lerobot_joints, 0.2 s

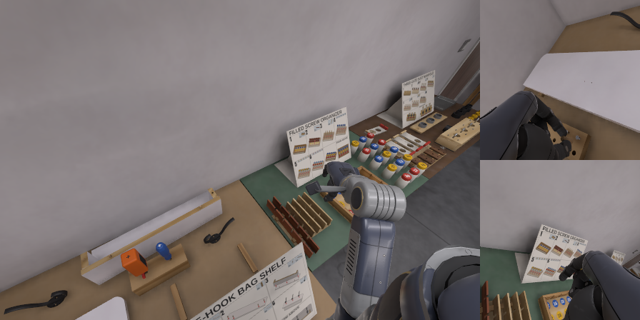R joints 53 6 -27 129 6 -82 -2, 426 -343 1219, 25 -9 -96, 91 -33 27, 42, tips 15 8 125, 15 86 126, 6 44 74, -10 40 66, -21 39 59. L joints 82 -21 23 103 31 -52 -38, 41 486 972, 1 1 -100, -25 -97 -1, 0, tips 15 -35 124, 16 -55 125, 6 -44 69, -10 -41 62, -21 -40 56. Torso joints 843. Base. Camera 111 -16 1706, 69 -14 -71, -20 -98 0
{"right_j1.pos": 52.5, "right_j2.pos": 6.0, "right_j3.pos": -27.4, "right_j4.pos": 129.5, "right_j5.pos": 6.0, "right_j6.pos": -82.3, "right_j7.pos": -1.7, "right_grip.pos": 43, "right_thumb_x.pos": 14.9, "right_thumb_y.pos": 8.0, "right_thumb_z.pos": 124.6, "right_index_x.pos": 15.1, "right_index_y.pos": 85.6, "right_index_z.pos": 125.8, "right_middle_x.pos": 6.0, "right_middle_y.pos": 43.5, "right_middle_z.pos": 74.3, "right_ring_x.pos": -9.6, "right_ring_y.pos": 40.0, "right_ring_z.pos": 66.4, "right_little_x.pos": -21.3, "right_little_y.pos": 39.1, "right_little_z.pos": 59.1, "left_j1.pos": 81.6, "left_j2.pos": -21.0, "left_j3.pos": 23.5, "left_j4.pos": 103.3, "left_j5.pos": 30.6, "left_j6.pos": -52.0, "left_j7.pos": -37.6, "left_grip.pos": 0, "left_thumb_x.pos": 15.0, "left_thumb_y.pos": -35.1, "left_thumb_z.pos": 123.6, "left_index_x.pos": 16.2, "left_index_y.pos": -55.3, "left_index_z.pos": 124.9, "left_middle_x.pos": 6.5, "left_middle_y.pos": -43.6, "left_middle_z.pos": 69.3, "left_ring_x.pos": -10.0, "left_ring_y.pos": -41.1, "left_ring_z.pos": 61.9, "left_little_x.pos": -21.5, "left_little_y.pos": -40.2, "left_little_z.pos": 55.6, "t1.pos": 842.7, "forward.pos": 0.0, "left.pos": 0.0, "turn_left.pos": 0.0}

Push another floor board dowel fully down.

{"right_j1.pos": 52.5, "right_j2.pos": 5.9, "right_j3.pos": -27.4, "right_j4.pos": 129.5, "right_j5.pos": 6.0, "right_j6.pos": -82.2, "right_j7.pos": -1.8, "right_grip.pos": 43, "right_thumb_x.pos": 15.0, "right_thumb_y.pos": 8.6, "right_thumb_z.pos": 124.5, "right_index_x.pos": 15.1, "right_index_y.pos": 85.7, "right_index_z.pos": 125.8, "right_middle_x.pos": 6.0, "right_middle_y.pos": 43.5, "right_middle_z.pos": 73.6, "right_ring_x.pos": -9.8, "right_ring_y.pos": 39.9, "right_ring_z.pos": 65.9, "right_little_x.pos": -21.4, "right_little_y.pos": 39.1, "right_little_z.pos": 59.7, "left_j1.pos": 80.2, "left_j2.pos": -25.6, "left_j3.pos": 18.7, "left_j4.pos": 110.4, "left_j5.pos": 30.9, "left_j6.pos": -52.7, "left_j7.pos": -36.1, "left_grip.pos": 0, "left_thumb_x.pos": 15.2, "left_thumb_y.pos": -36.7, "left_thumb_z.pos": 123.1, "left_index_x.pos": 16.3, "left_index_y.pos": -53.0, "left_index_z.pos": 124.1, "left_middle_x.pos": 6.4, "left_middle_y.pos": -43.4, "left_middle_z.pos": 69.9, "left_ring_x.pos": -10.1, "left_ring_y.pos": -41.3, "left_ring_z.pos": 61.9, "left_little_x.pos": -21.1, "left_little_y.pos": -40.3, "left_little_z.pos": 55.5, "t1.pos": 842.9, "forward.pos": -0.1, "left.pos": 0.0, "turn_left.pos": 0.0}
